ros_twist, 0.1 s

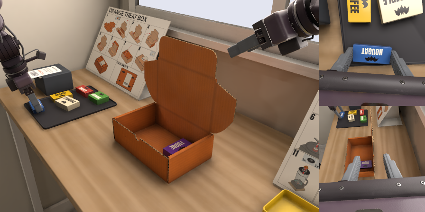R 523 -212 306, -1 82 -58, 100 2 1, 46. L 257 394 23, 24 -2 -97, -11 -99 0, 74. Base. Camera 38 -542 471, 56 69 -47, 78 -63 0

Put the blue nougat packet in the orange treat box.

right_twist: {linear: {x: 0.000, y: 0.000, z: 0.000}, angular: {x: 0.00, y: 0.00, z: 0.00}}
right_gripper: {position: 0.046}
left_twist: {linear: {x: 0.000, y: 0.001, z: 0.000}, angular: {x: -0.08, y: -0.03, z: 0.00}}
left_gripper: {position: 0.064}
cmd_vel: {linear: {x: 0.000, y: 0.000}, angular: {z: 0.00}}
